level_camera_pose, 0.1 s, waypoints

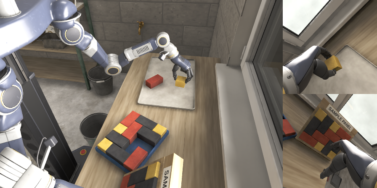R -191 599 211, 0 100 0, 98 0 -21, 96, tips 15 -12 123, 21 106 124, 4 106 125, -13 107 122, -28 104 102. L 187 661 867, 0 100 0, -93 0 37, 43, tips 15 -17 124, 24 -75 125, 7 -75 125, -10 -42 57, -22 -41 52. Base. Camera 775, -3 66 75, 100 4 0
R452650303500600500598500479096t500500500i500500500m500500500r500500500l500500500 L547665467500600500407500537043t500500500i500500500m500500500r500500500l500500500 B500500500

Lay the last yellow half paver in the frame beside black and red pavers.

L529665432499600500411500546028t504456484i497524494m499522492l501501501
